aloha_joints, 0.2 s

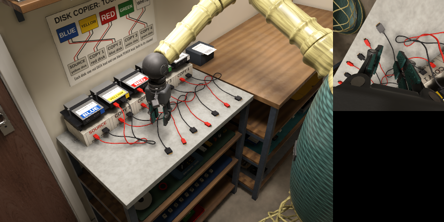R joints 117 39 59 114 -76 -70 -22, 670 -121 120, 1 0 -100, 100 -3 1, 39. Torso joints 580. Camera 310 626 861, 31 -69 -65, -93 -35 -7
[2.048, 0.680, 1.027, 1.989, -1.319, -1.222, -0.378, 0.35, 0.580]

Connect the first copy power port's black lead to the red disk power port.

[1.999, 0.664, 1.055, 2.023, -1.370, -1.210, -0.717, 0.35, 0.580]
